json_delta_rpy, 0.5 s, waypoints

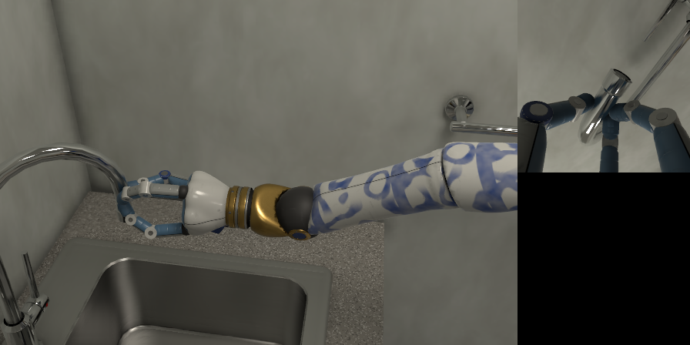R 675 483 1159, 69 72 0, -72 69 1, 15, tips 0 -20 146, 6 12 143, -6 12 142. Camera 9 716 1696, 66 -46 -59, -57 -82 -1

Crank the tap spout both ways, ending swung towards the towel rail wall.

{"arm": {"position": {"x": -70.2, "y": 30.2, "z": -0.6}, "rotation": {"roll": 0.1, "pitch": 0.5, "yaw": -22.1}, "grip": 0.01, "thumb": {"thumb_x": 0.0, "thumb_y": 20.1, "thumb_z": -10.4}, "index": {"index_x": -10.1, "index_y": -14.6, "index_z": -9.3}, "middle": {"middle_x": 8.5, "middle_y": -14.1, "middle_z": -8.4}}}
